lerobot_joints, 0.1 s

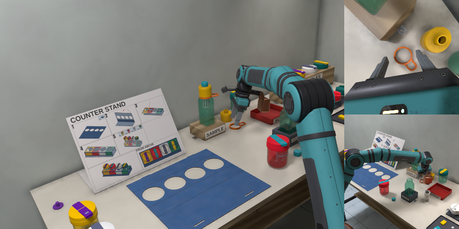R joints 21 27 76 17 75 90, 891 -250 842, 12 25 -96, 91 -42 1, 74. Camera -263 613 1534, 83 -38 -41, -46 -88 -10
{"j1.pos": 20.8, "j2.pos": 27.2, "j3.pos": 76.4, "j4.pos": 16.7, "j5.pos": 75.2, "j6.pos": 89.9, "grip.pos": 68}

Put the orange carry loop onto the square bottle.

{"j1.pos": 20.8, "j2.pos": 27.3, "j3.pos": 76.7, "j4.pos": 16.7, "j5.pos": 74.9, "j6.pos": 89.8, "grip.pos": 68}
